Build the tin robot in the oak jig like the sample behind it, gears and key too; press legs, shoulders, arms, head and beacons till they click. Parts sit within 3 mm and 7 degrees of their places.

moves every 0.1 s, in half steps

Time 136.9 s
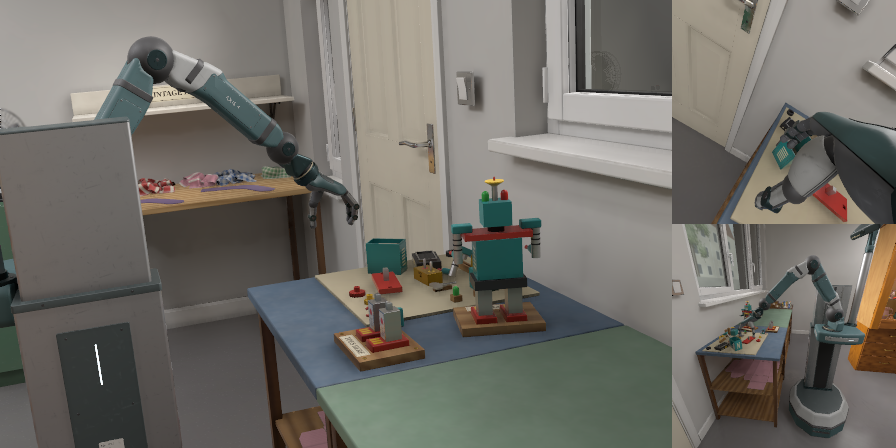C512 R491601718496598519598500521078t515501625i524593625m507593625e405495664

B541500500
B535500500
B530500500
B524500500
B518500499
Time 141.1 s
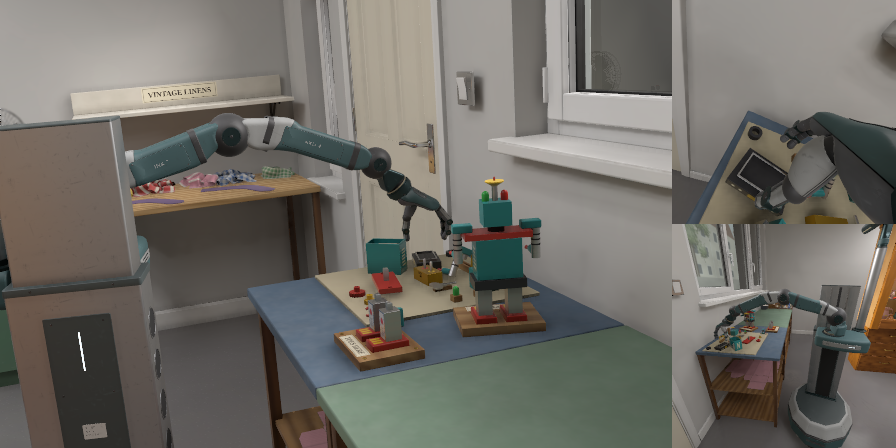C512 R549615719500598519600500501078t515501625i524593625m507593625e438539684

R500524500
R498548499498498499500
R498558499
R500552500
R500540500
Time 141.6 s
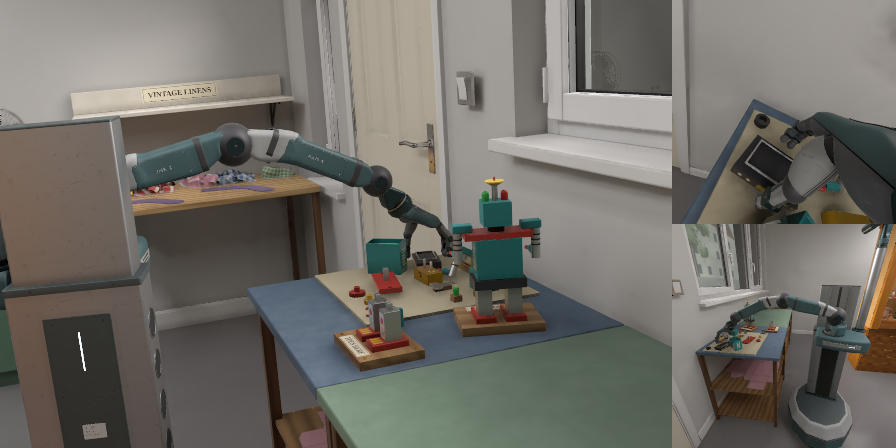C512 R549627719500598518600499502078t515501625i524593625m507593625e440545684

R500530500
R500514500
hold
hold
R500500500t500504500i500495500m500495500
hold
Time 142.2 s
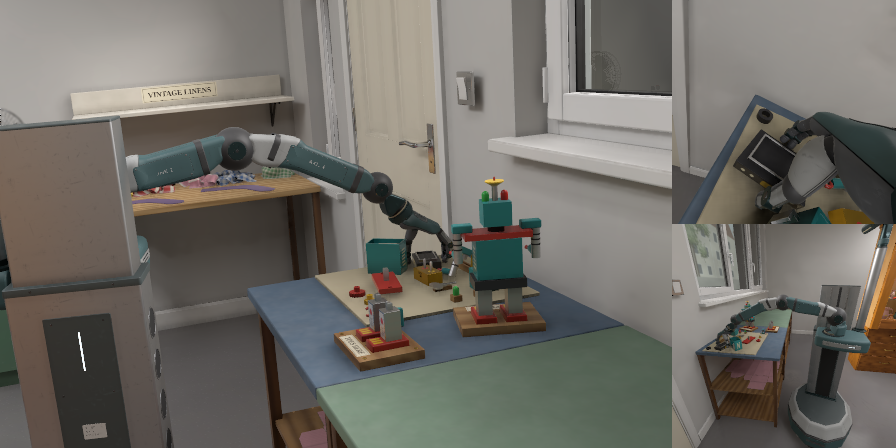C512 R549630719500598518600499502074t515502625i524591625m507591625e440547685

Ri500495500m500495500
Rt500504500i500495500m500495500
Ri500495500m500495500
Rt500504500i500495500m500495500
Rt500504500i500495500m500495500
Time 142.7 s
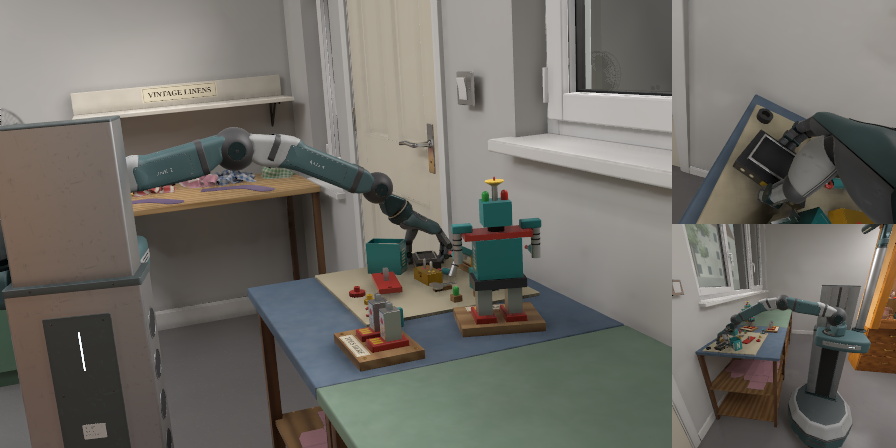C512 R549630719500598518600499502061t515507625i524583625m507583625e440548685

Rt500504500i500495500m500495500
Rt500499500i500499500m500499500
Rt500505500i500498500m500498499
Rt500512500i500496500m500495499
Rt501518499i499493500m500493499
R500496500t501516499m500493499
R500478500t501516498i499491499m500491498
R500454500
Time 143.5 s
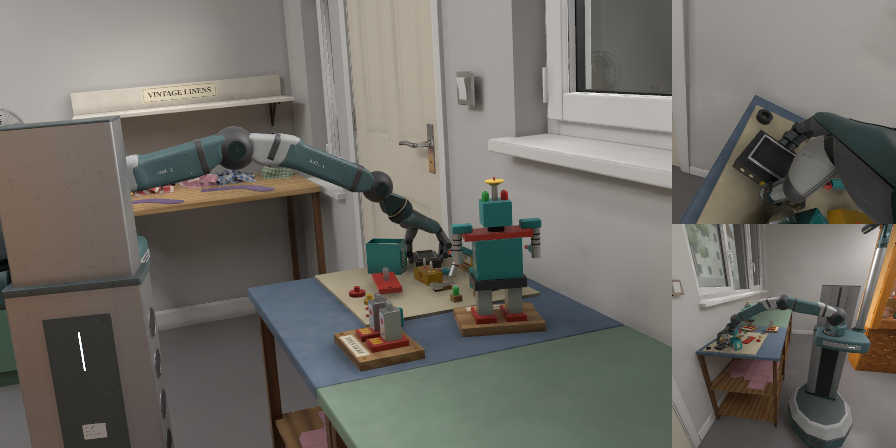C512 R549629719500598518600499502057t515510625i523582626m507582625e440546684

R498430499
R494414500
R481410499
R462418497499498502500
R436438497
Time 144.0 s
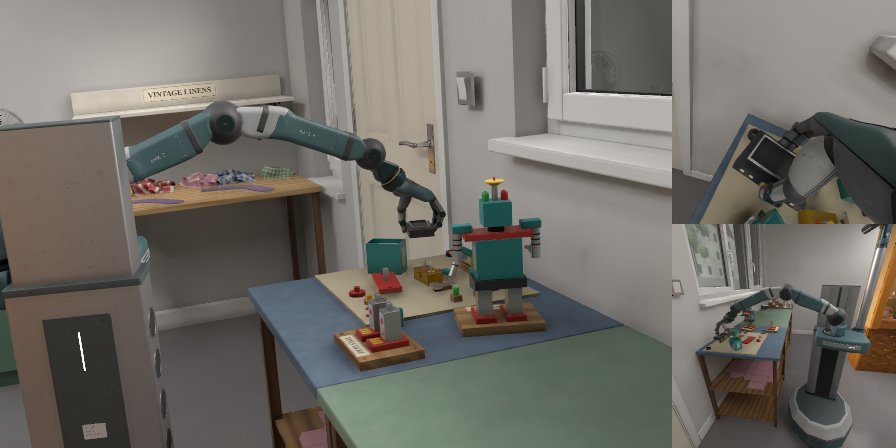C512 R545607719500598518600499502057t515509624i524581625m507581625e434530683

R416462498500496500500
R406478496
R403486494499496502500
R402488496499496502500
R402490496499496502500
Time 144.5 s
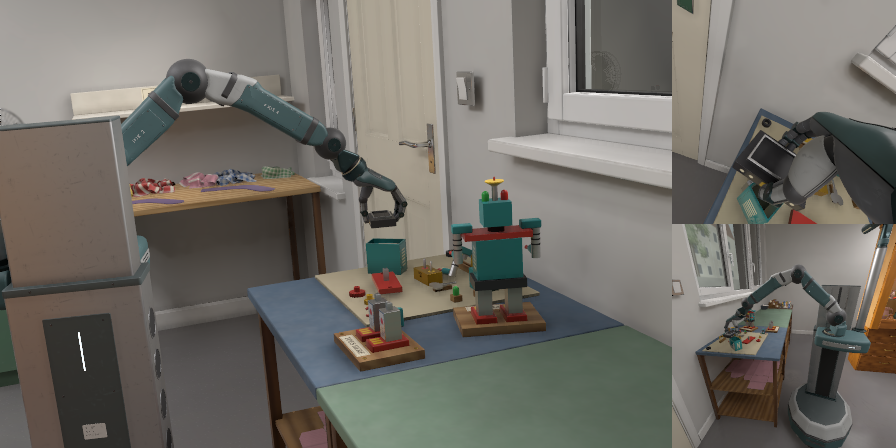C512 R520601717500598518600499505057t515509624i524581625m507581625e418506681

R402490496499496502500
R404490497499496502500
R408490497499496502500
R415490497499496502500
R431492500499496502500
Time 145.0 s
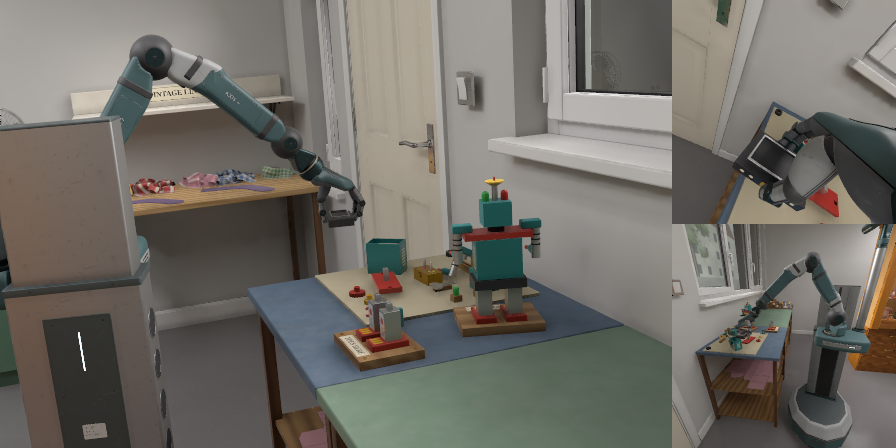C512 R495598716500598519600499509057t515509624i524581625m507581625e401493678

R452496502499496502500
R476498501
hold
hold
hold
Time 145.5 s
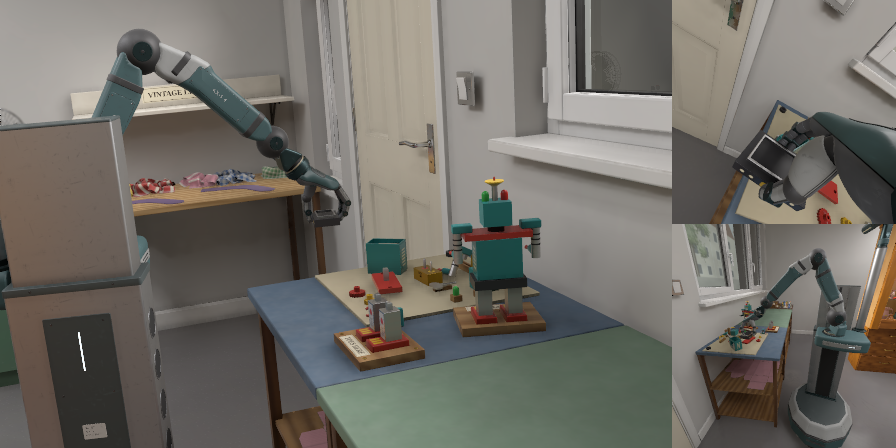C512 R488597716499598518599499511057t515509624i524581625m507581625e396490677

hold
B500500501
B500500511
B500500528
R499500502 B500500545
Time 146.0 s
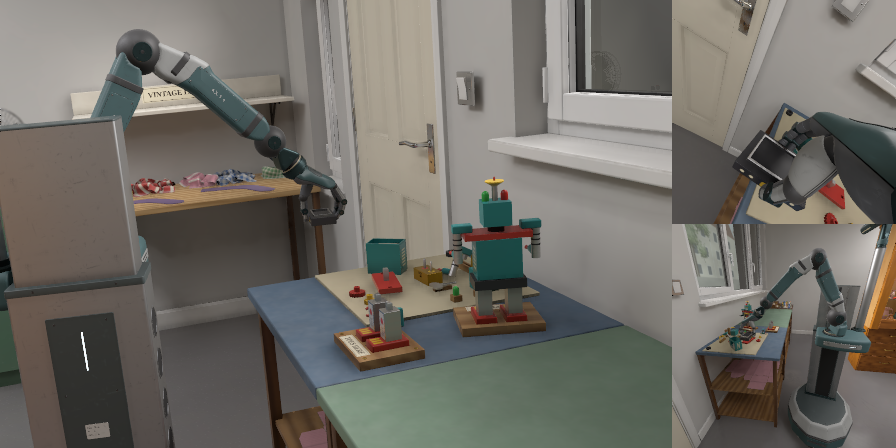C512 R484597723497598518599500516057t515509624i524581625m507581625e396490678

B500500553
B500500550
R498498499 B500500538
B500500520
R500500500 B498500505
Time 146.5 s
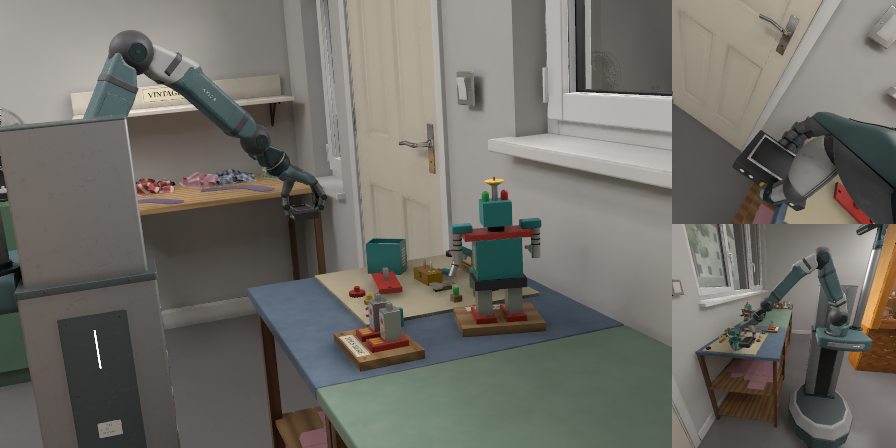C512 R473597739495598518596500530057t515509624i524581625m507581625e390490683

R503500499 B492500499
B485500499
B477500499
B471500500
B464500500
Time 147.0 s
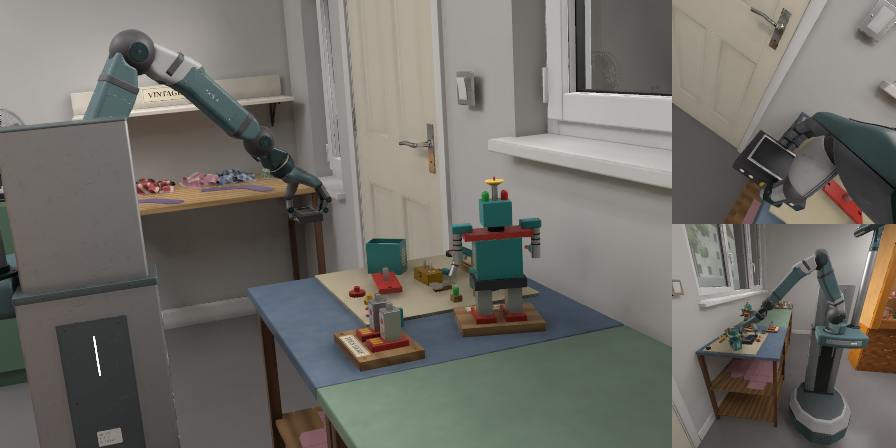C512 R476597728495598517596500529057t515509624i524581625m507581625e393490674

B458500500
B452500500
Ri500493499m499493499 B447500501
B442500501
B439500501
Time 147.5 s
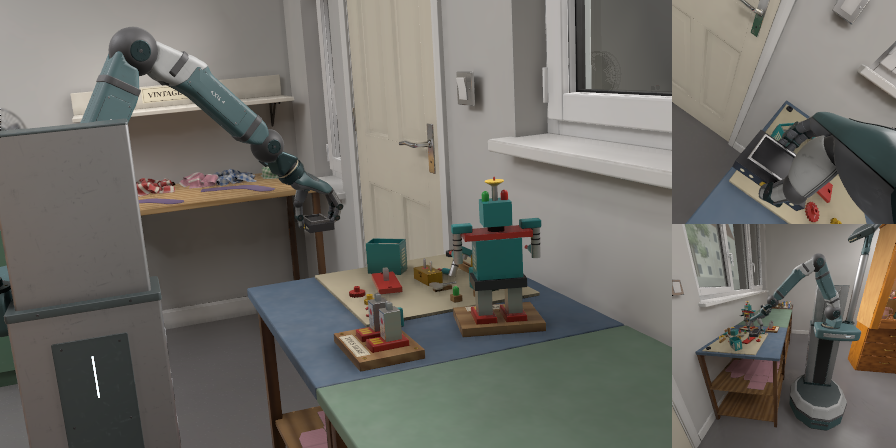C512 R484597701495598517596500529057t515509624i524581625m506581625e400490648

B435500500
B432500500
B430500500
B429500501
B429500501
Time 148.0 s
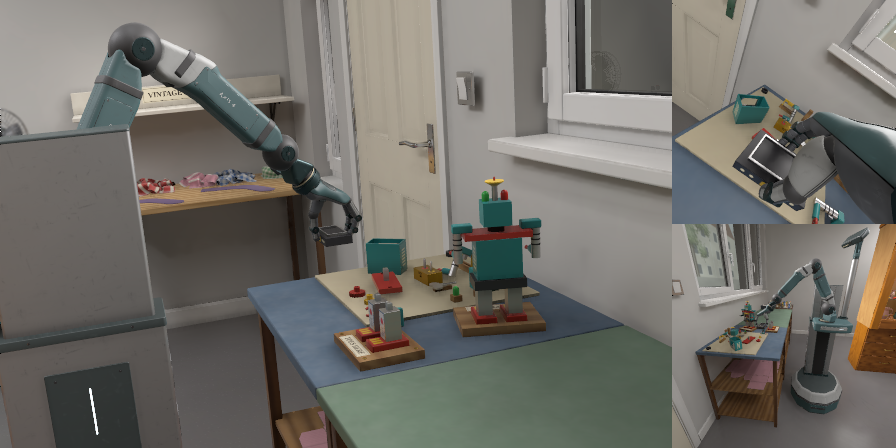C512 R494597664495598517596500530057t515509624i524581625m506581625e410490612

B429500501
B429500500
B431500500
B433500501
B436500501
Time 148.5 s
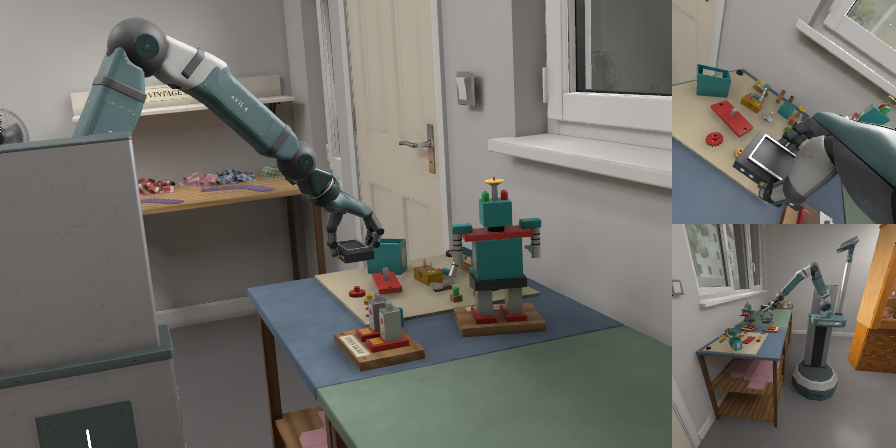C512 R503597628495598517595500530057t515509624i524581625m506581625e420490575

B440500500
B445500500
B449500500
B455500501
B461500501
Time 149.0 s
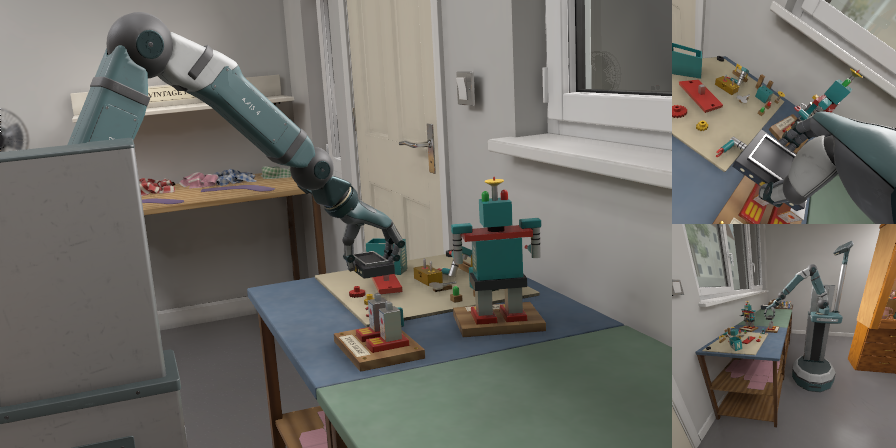C512 R511597601495598518595500530057t515509624i524581625m506581625e428490547

B467500500
B473500500
B480500500
B488500500
hold
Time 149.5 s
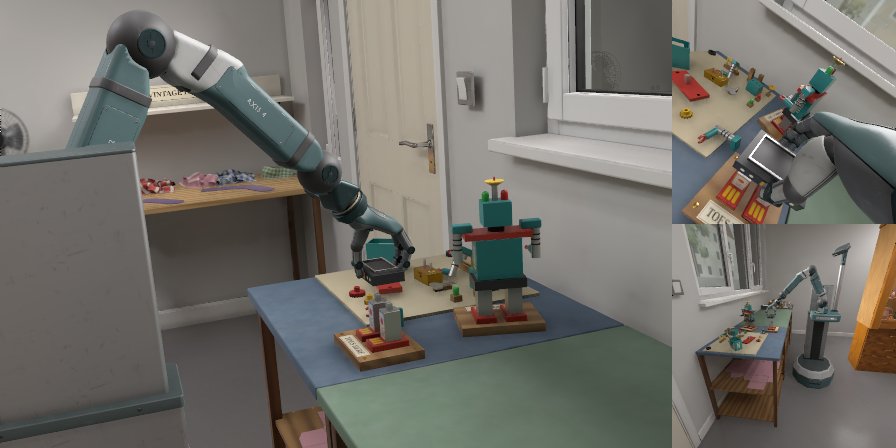C512 R514597590495598518595500530057t515509624i524581625m506581625e432490534

hold
hold
hold
R503520499
R506542499
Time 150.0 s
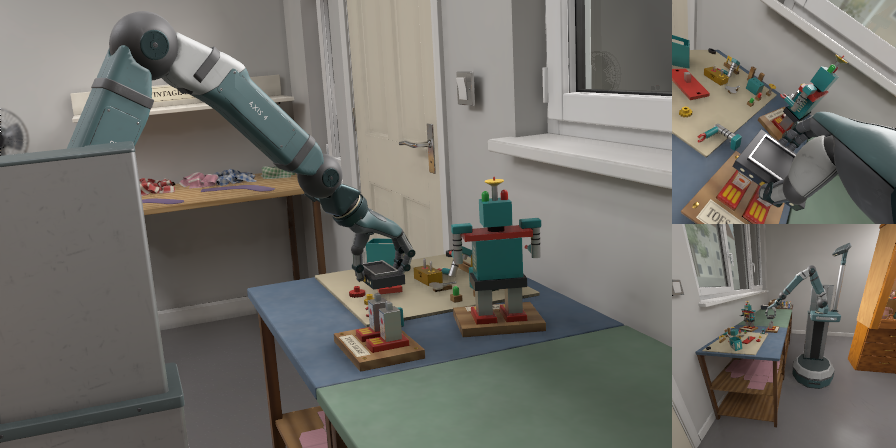C512 R514600591495598517595500530057t515509624i524581625m506581625e433491535

R506546499498500499500
R504536498
R499522497
R498512499
R500508500
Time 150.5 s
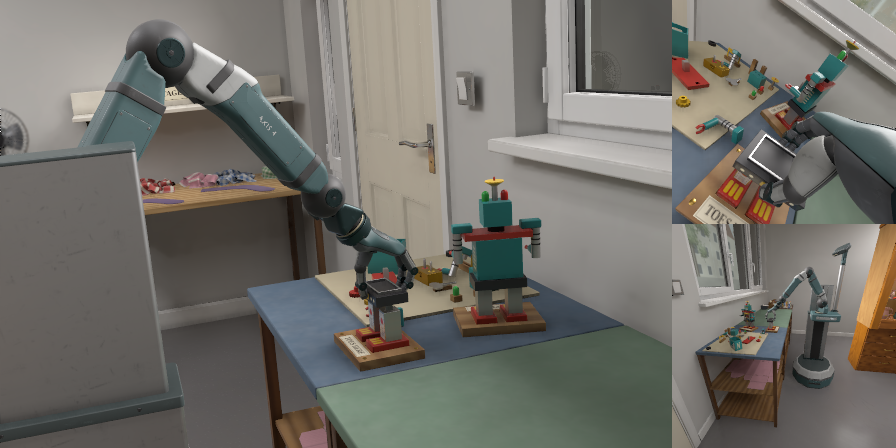C512 R515607590495598517595499530057t515509624i524581625m506581625e437494537

R500508500
hold
hold
hold
R499510502
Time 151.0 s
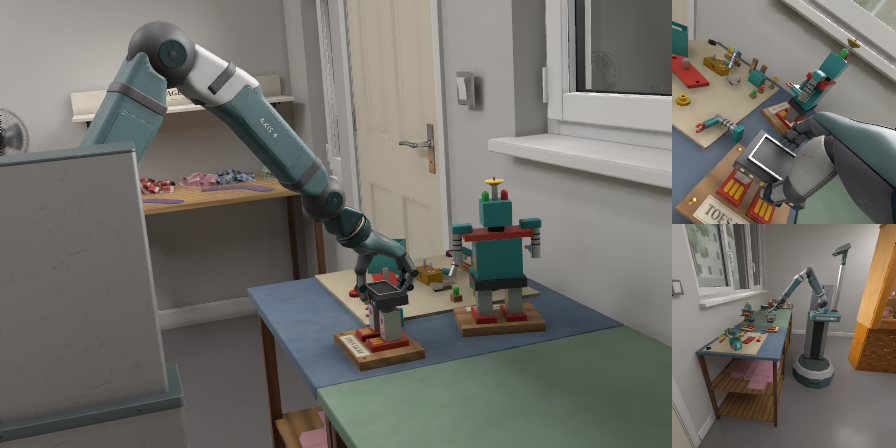C512 R515608590495598517595499530057t515509624i524581625m506581625e438494538

R499518502
R500514500
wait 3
Rt500508500i500496500m500496500
Rt500501500i500500501m500499500
Rt500498500i500502500m500502500
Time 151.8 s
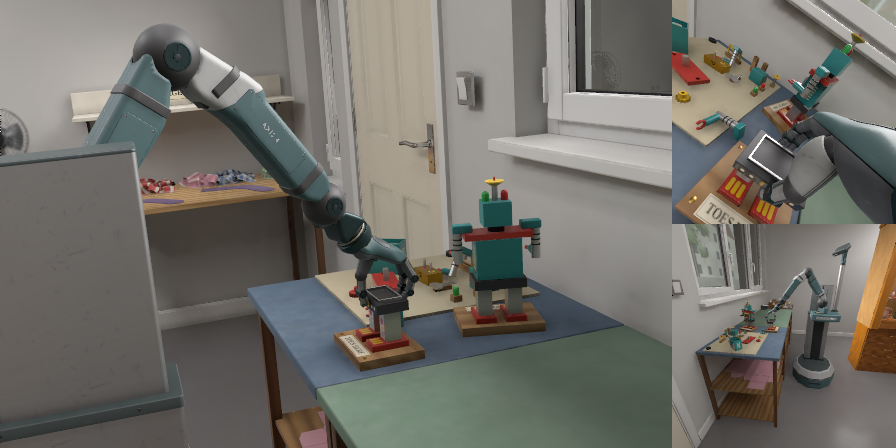C512 R515611590495598517595499530059t515508624i524582626m506582625e439495538

Rt500496500i500504500m500504500
Rt500495500i500507500m500507500
Ri500506500
Rt500499500i500503500
Rt500501500m500501500
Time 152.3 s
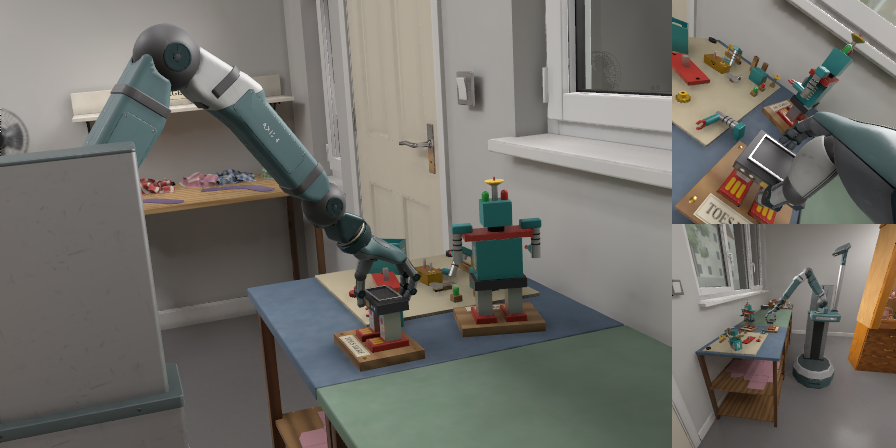C512 R515611590495598517595499530070t515503624i524589626m506589625e439495538

R500490500
R499472502
R499460502
R500460500
R500472500
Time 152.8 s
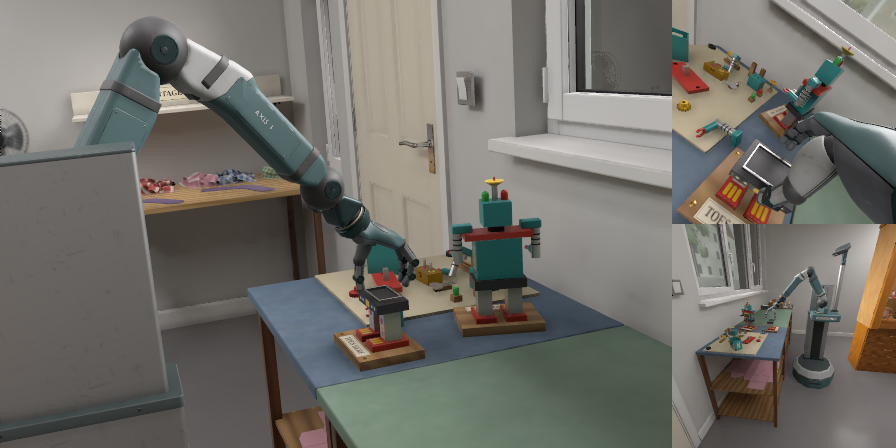C512 R515603590495598517595499530070t515504624i524589626m506589625e436493536

R500488500
hold
hold
R512494482496498499500t500505500i500496500m500495500
R527488463492498497500
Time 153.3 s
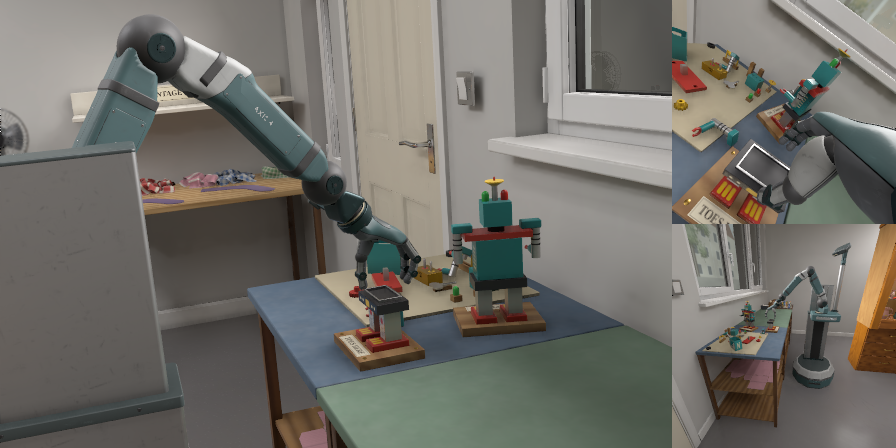C512 R517601588496599515595500531065t515506624i524587626m506587626e435492535

R535484451491498496500t500505500i500496500m500495500
R534486448488498497500t500504500i500496500m500496500
R529488457489498498500t501513499i499494500m500493499
R523490470494498498500t500502500i500498500m500499500
R512496482t501515498i499493499m500493498
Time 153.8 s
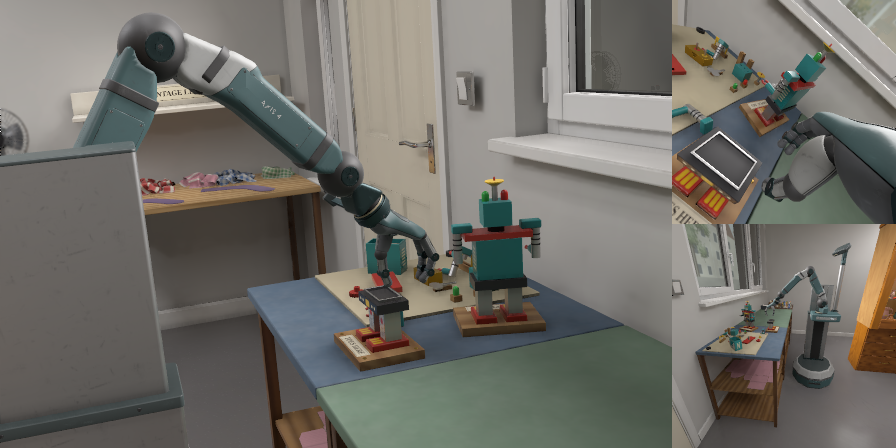C512 R524598577498600507595500533050t516516624i524581626m506580625e436492532

R504500493498500499500t499495500i500501499m500502500
R501500498i500502500
hold
B501500500
B508500499
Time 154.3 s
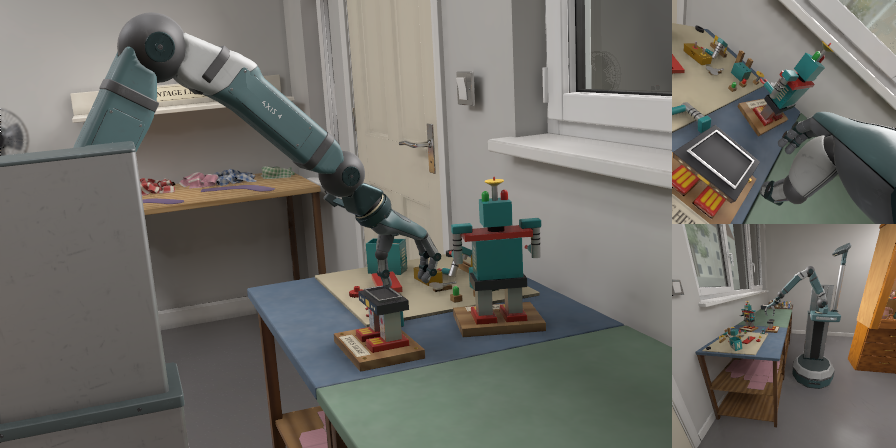C512 R524598577498600507595500533055t515512624i524582625m506581625e436492531

B522500496
B537500493
B549500490
B555499489
B557499488
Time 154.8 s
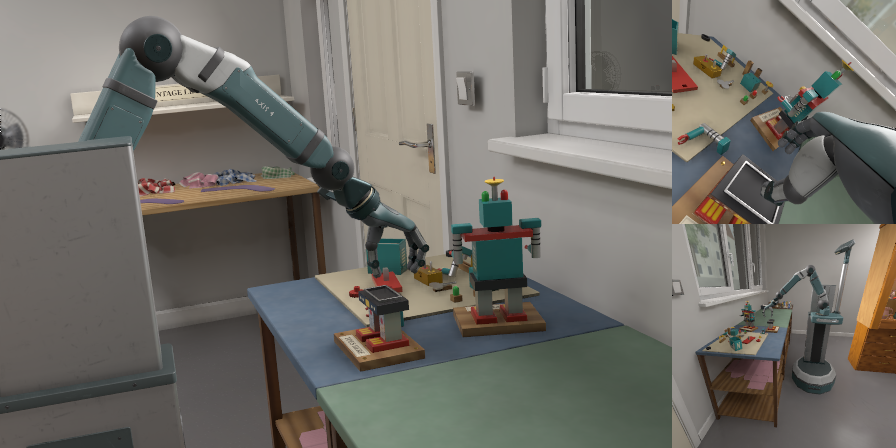C512 R521598595498600507596500530055t515512624i524582625m506581625e432492550

B554499491
B546500493
B534500494
B520500495
B509500499
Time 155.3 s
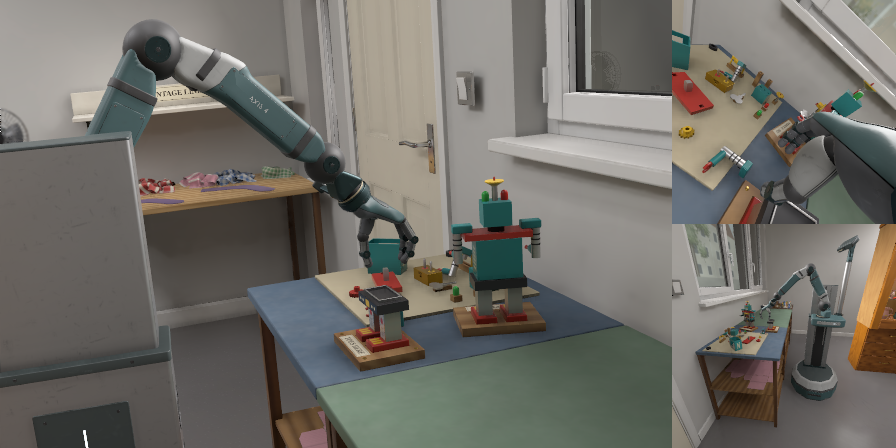C512 R518598611499600507596500527055t515512624i524582625m506581625e428492571

B513500503
B526500507
B542500510
B552501513
B557501514
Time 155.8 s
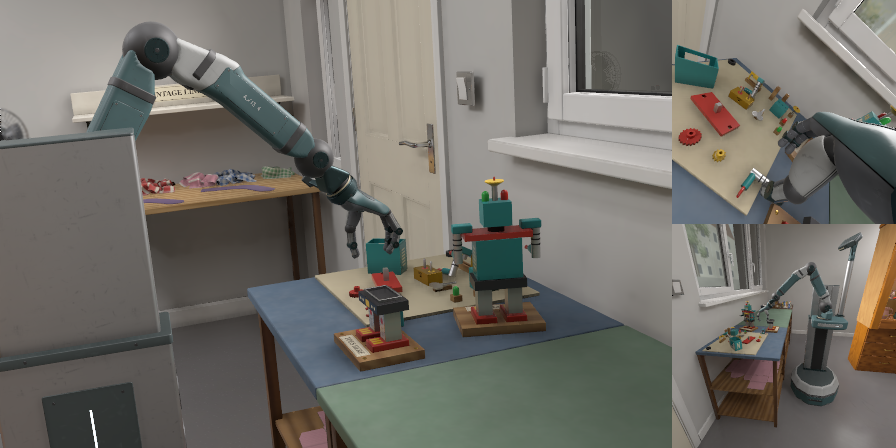C512 R511598635498600507595500531055t515512624i524582625m506581625e423492588

B557501512
B552500510
B543500509
B530500508
B515500505
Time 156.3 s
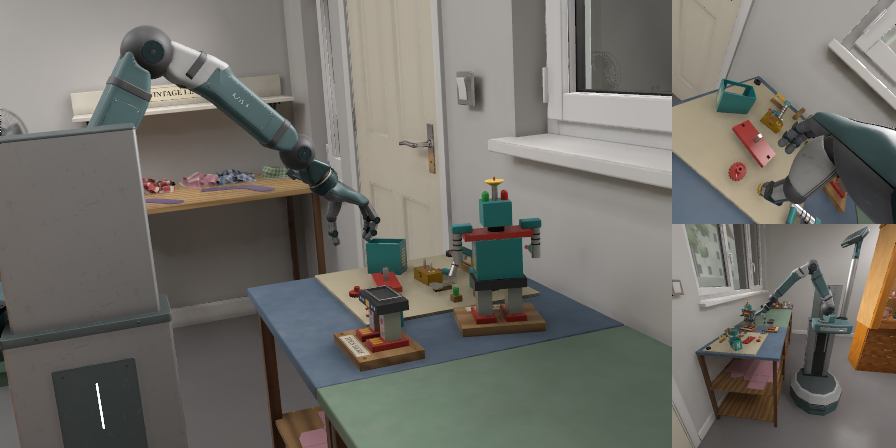C512 R502598661498600506594500534055t515512624i524582625m506581625e415492614

hold
hold
hold
hold
hold
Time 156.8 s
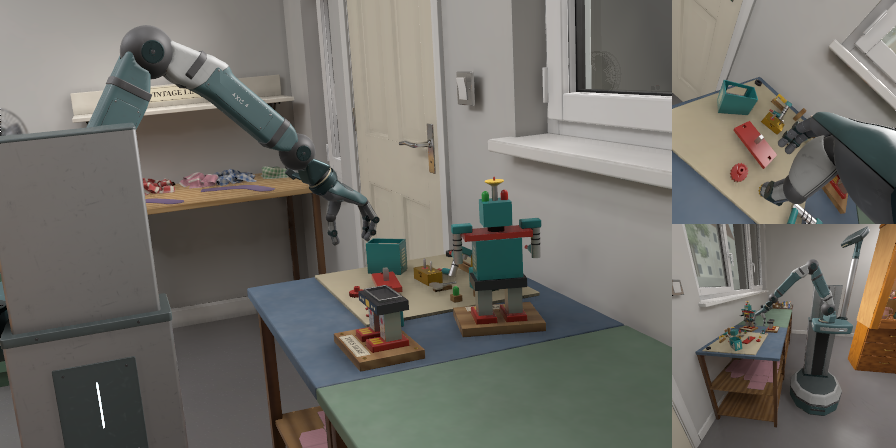C512 R502598661498600507594500534055t515512624i524582625m506581625e415492615

hold
hold
R523508513
R550516527
R567526536
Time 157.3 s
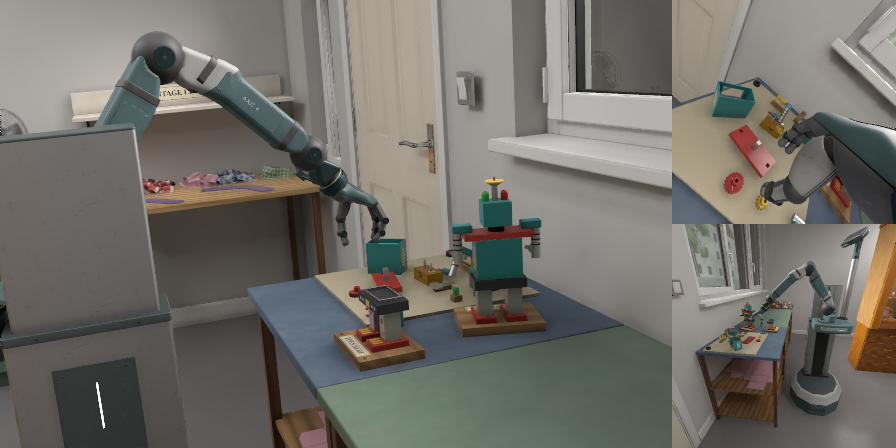C512 R509601665498600507594500534055t515512624i524582625m506581625e419495617

R577528540500500500500
R580526543
R580526543
R580528543
R580528543501498498500
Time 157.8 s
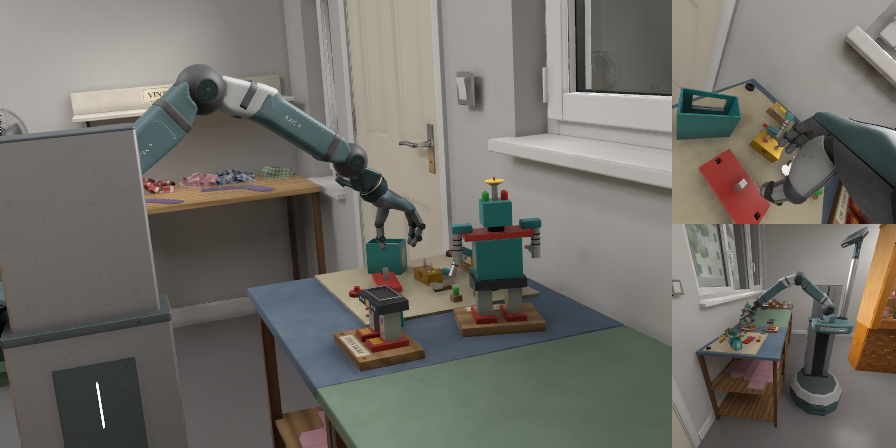C512 R531608676497600507594501534055t515512624i524582625m506581625e436511625

R577526540
R572524537
R557518530501500498500
R540514520
R519506511
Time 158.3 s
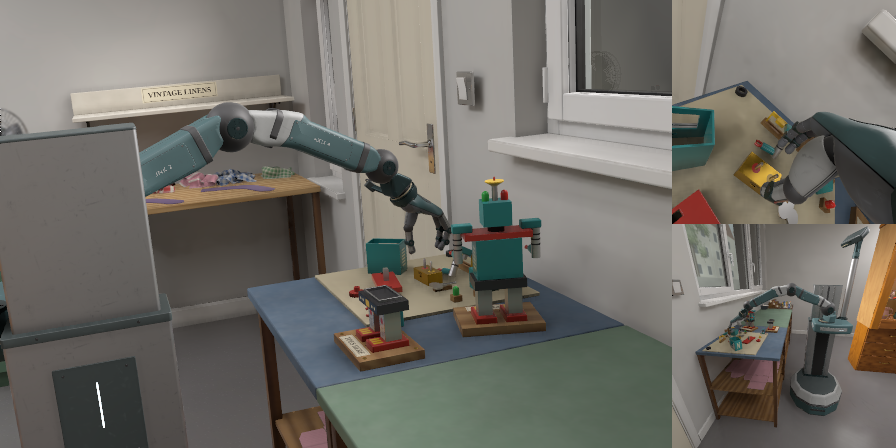C512 R546614685497600506594501535055t515512624i524582625m506581625e447530631

hold
hold
hold
R501524498
R499548497
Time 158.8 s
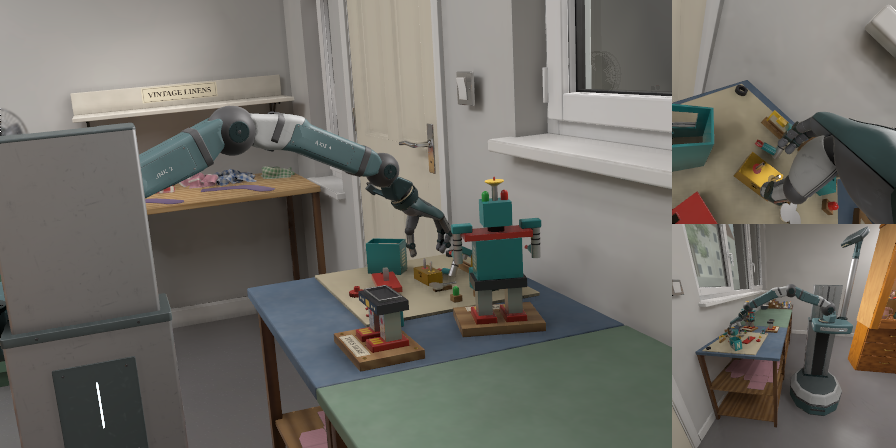C512 R546617685497600507594500535055t515512624i524582625m506581625e447532631

R498558499
R498552499
R498540499
R500528500
R500516500
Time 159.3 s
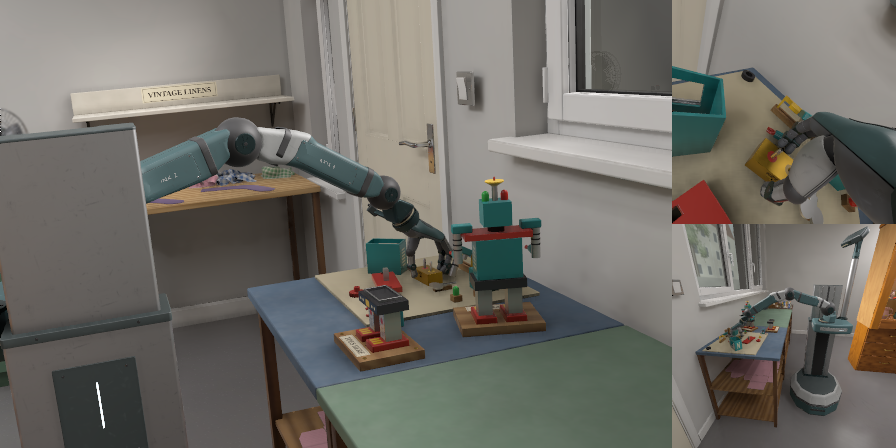C512 R546628684497600507594500535055t515512624i524582625m506581625e449538632

hold
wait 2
Rt500506500i500495500m500495500
hold
Rt500506500i500495500
Rt500504500i500495500m500495500
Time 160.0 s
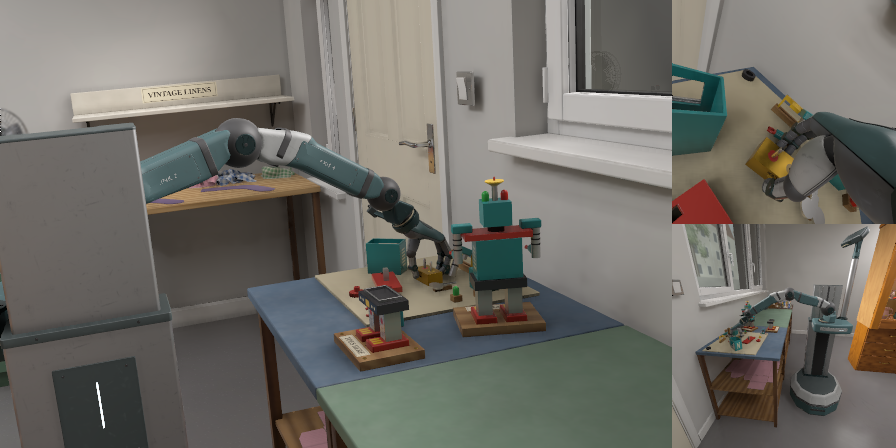C512 R546628684498600507594500535045t515517624i524578625m506577625e450539632

Rt500503500i500495500
Rt500503500i500495500m500496500
Rt500503500i500495500m500496500
Rt500503500i500495500m500496500
Rt500499500i500499500m500501500
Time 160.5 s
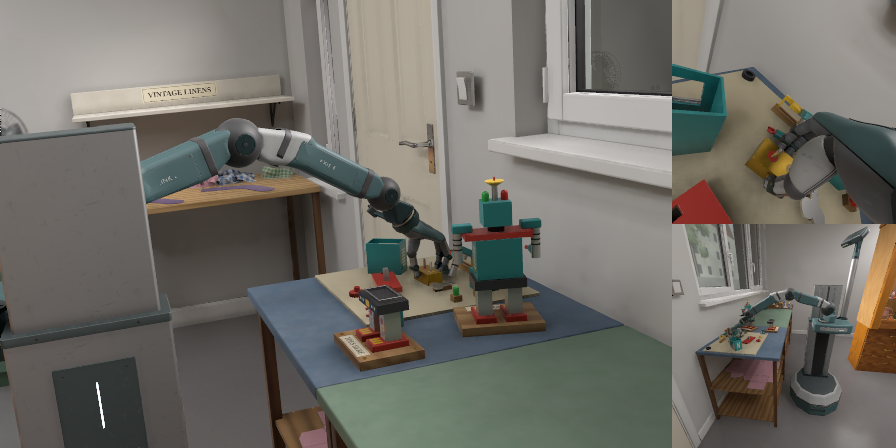C512 R546628684498600507594500535036t515520624i524571626m506571625e450539632

Rt501506499i500498499m500499499
Rt501512498i500495499m500496499
Rt501516497i499493498m500493498
R498488499
R497466498t501515497i499491498m500492498
R481450485
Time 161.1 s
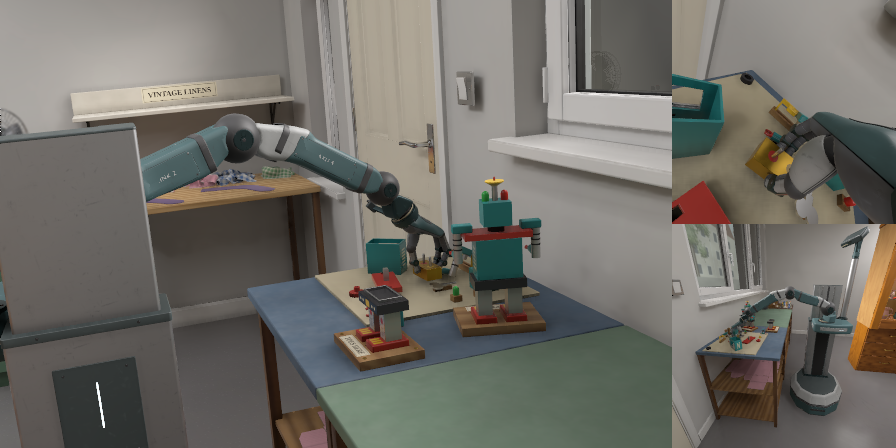C512 R545624684498600507594500535034t515522624i524570625m507571625e449536632

R457448468
R438450455499500497500
R430454450499502497500
R427456447
R427456447498502499500
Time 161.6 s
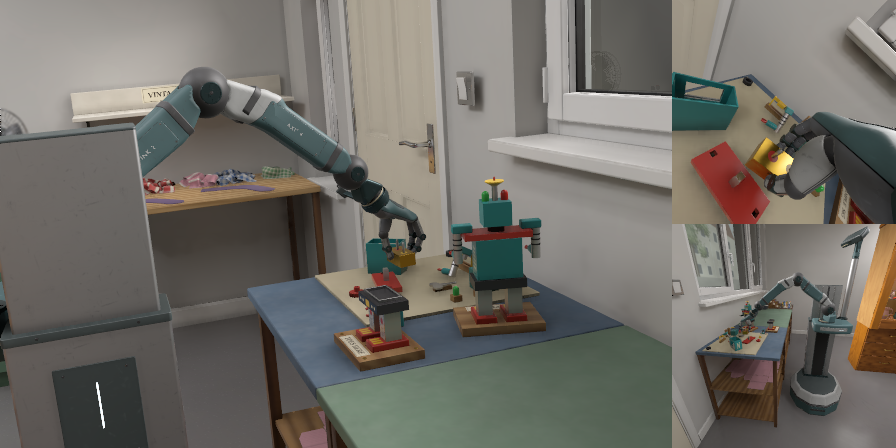C512 R528611671500600507594498534034t515521624i524570625m507570625e437512625

R427456447499502497500
R428456446
R428456446500502500500
R427456447500502500500
R430458450498502499500
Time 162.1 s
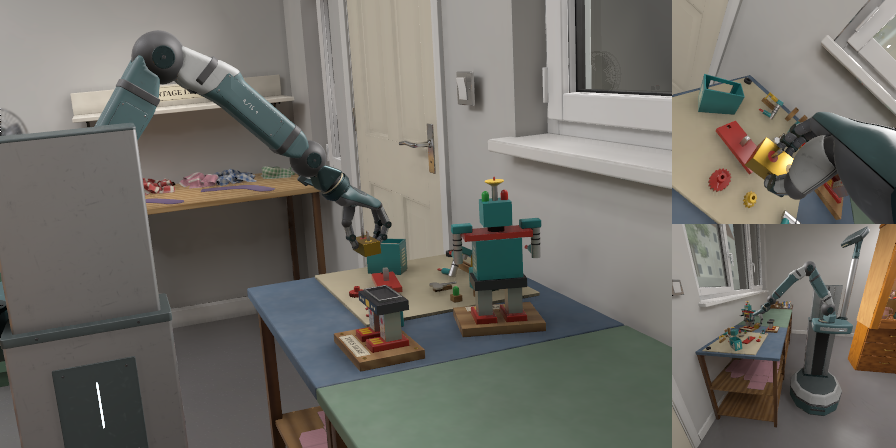C512 R508599657503600507595495532034t515521624i524570625m507570625e420494615

R433460449498502499500
R443466456500504500500
R457474468
R474484482
R491492492
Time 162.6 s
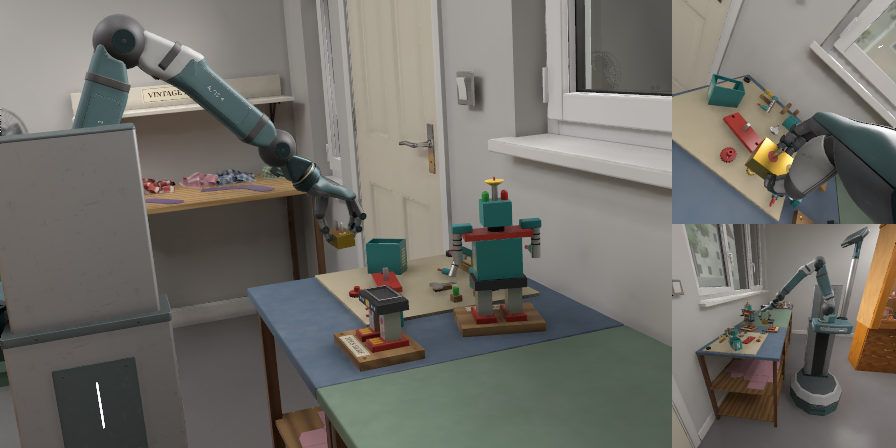C512 R497593648504600507595494530034t515521624i524570625m507570625e405486608

hold
R502498501500500500500t502516497i499493499
hold
B497500500
B488500500
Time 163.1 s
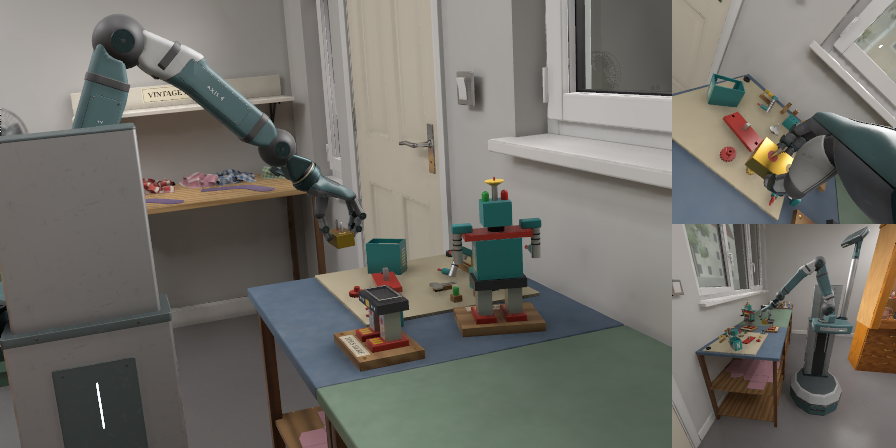C512 R497593648504600507595494530034t515522624i524570626m507571625e405486607

B474500500
B461500499
R501498496 B451500499
B444500499
B440500499
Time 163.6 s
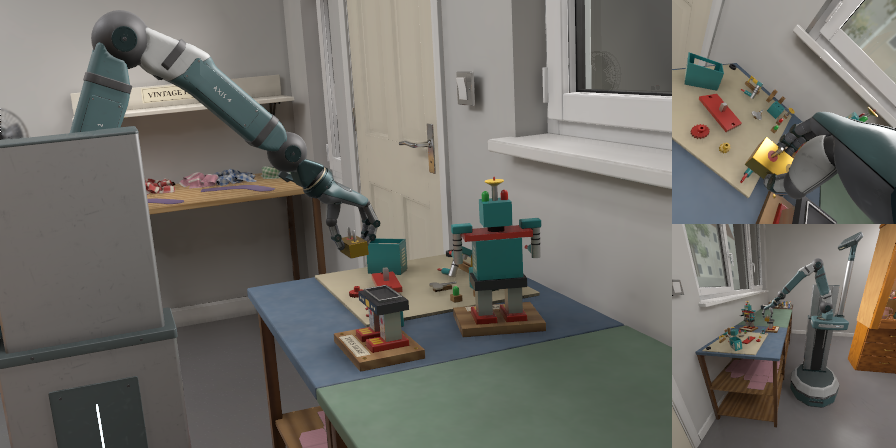C512 R504592624504600507595494530034t515522624i524570626m507571625e411486587

B438500499
R500500500 B439500499
B444500499
B452500499
B462500500
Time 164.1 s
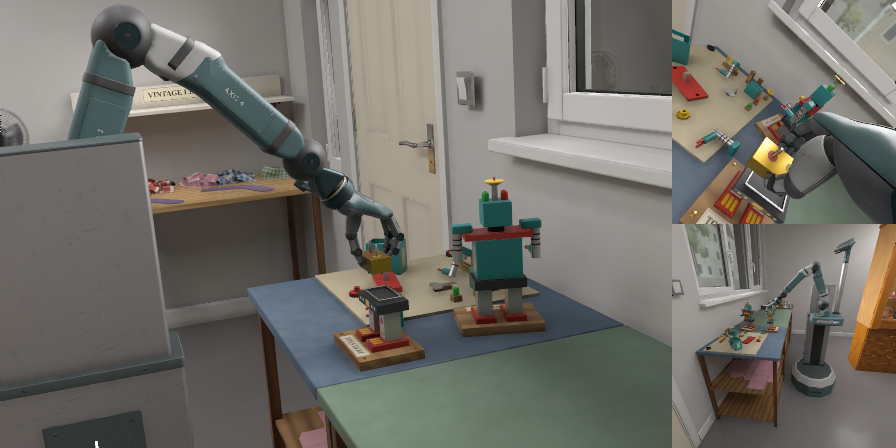C512 R513592594504600507595494529034t515522624i524570626m507571625e420486557

B474500500
B488500500
hold
hold
hold
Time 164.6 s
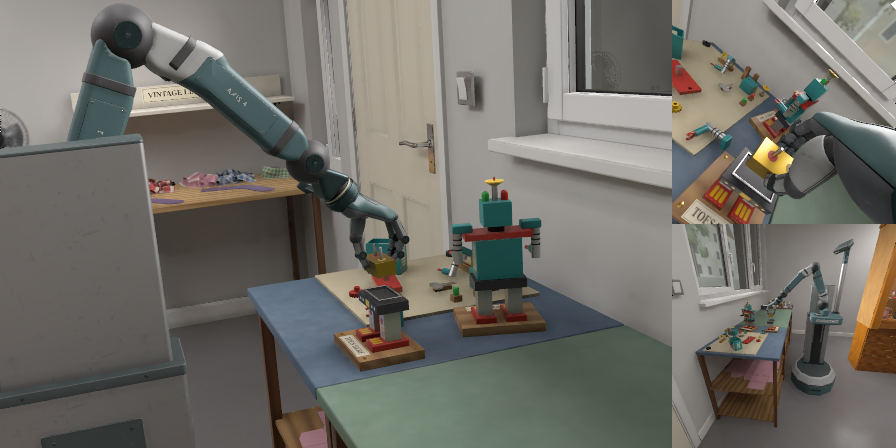C512 R514593590504600507595494529034t515522624i524570626m507571625e422486550

hold
hold
R503520499
R506540499
R506542499497498501500
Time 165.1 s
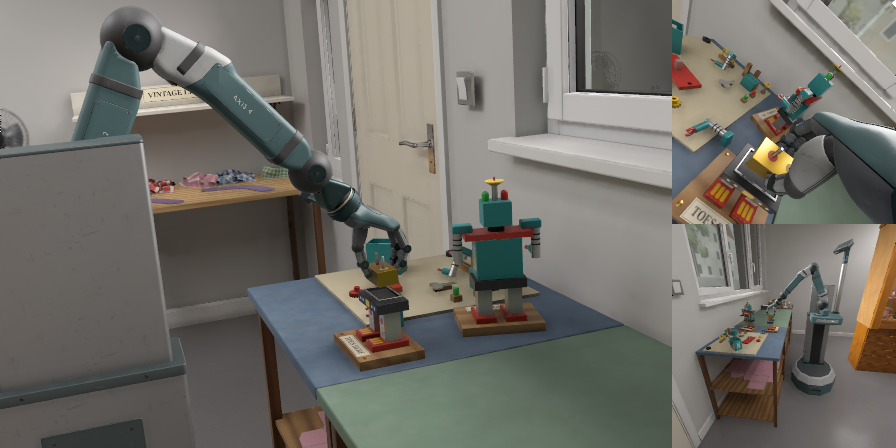C512 R515598590504600506595495530034t515522624i524570626m507571625e425487551

R503532499
R500520500
R500510500
R500506500
R500506500
